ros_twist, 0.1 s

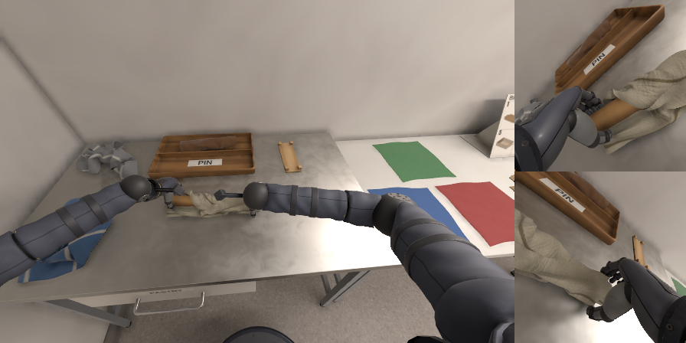R 542 -37 879, 0 0 -100, 99 -14 0, 62, tips 15 9 124, 21 86 125, 4 86 126, -13 89 122, -27 86 109. L 589 246 885, 0 1 -100, -99 13 0, 42, tips 15 -18 124, 21 -74 125, 4 -74 125, -12 -75 122, -28 -77 109. Base. Head -6 46. Camera 130 -8 1481, 69 -7 -72, -10 -100 0

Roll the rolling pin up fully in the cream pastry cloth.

right_twist: {linear: {x: 0.000, y: 0.000, z: 0.000}, angular: {x: 0.00, y: 0.00, z: 0.00}}
right_gripper: {position: 0.054}
right_thumb: {thumb_x: 0.000, thumb_y: 0.025, thumb_z: 0.000}
right_index: {index_x: 0.000, index_y: -0.020, index_z: 0.000}
right_middle: {middle_x: 0.001, middle_y: -0.019, middle_z: 0.000}
right_ring: {ring_x: 0.000, ring_y: -0.015, ring_z: 0.000}
right_little: {little_x: 0.000, little_y: -0.017, little_z: 0.004}
left_twist: {linear: {x: 0.000, y: 0.000, z: 0.000}, angular: {x: 0.00, y: 0.00, z: 0.00}}
left_gripper: {position: 0.034}
left_thumb: {thumb_x: 0.000, thumb_y: -0.018, thumb_z: 0.001}
left_index: {index_x: 0.000, index_y: 0.020, index_z: 0.000}
left_middle: {middle_x: 0.000, middle_y: 0.019, middle_z: 0.000}
left_ring: {ring_x: 0.000, ring_y: 0.019, ring_z: 0.000}
left_little: {little_x: 0.000, little_y: 0.021, little_z: 0.000}
cmd_vel: {linear: {x: 0.000, y: 0.000}, angular: {z: 0.00}}
head: {pan: 0.00, tilt: 0.00}
